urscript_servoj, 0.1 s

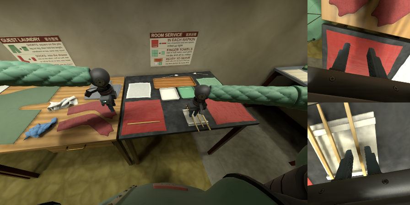R joints 81 71 -102 130 74 -76 59, 546 -340 844, -1 0 -100, -3 100 0, 24. L joints 106 52 -115 130 89 -74 -14, 581 186 961, 1 0 -100, 100 -1 1, 35. Torso joints 673. Base. Head -7 46. Camera 141 -11 1433, 69 -8 -72, -12 -99 0
servoj([1.4176, 1.2465, -1.7803, 2.2710, 1.3001, -1.3344, 1.0363]) # right
rq_move(199) # right
servoj([1.8587, 0.9027, -2.0126, 2.2737, 1.5577, -1.2855, -0.2504]) # left
rq_move(174) # left
set_torso([0.673])
set_base([0.000, 0.000, 0.0000])
set_head([-0.1217, 0.7997])

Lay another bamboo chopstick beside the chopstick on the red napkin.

servoj([1.3924, 1.2398, -1.7868, 2.2619, 1.2723, -1.3142, 1.0418]) # right
set_base([0.000, 0.000, 0.0003])
set_head([-0.1229, 0.7996])
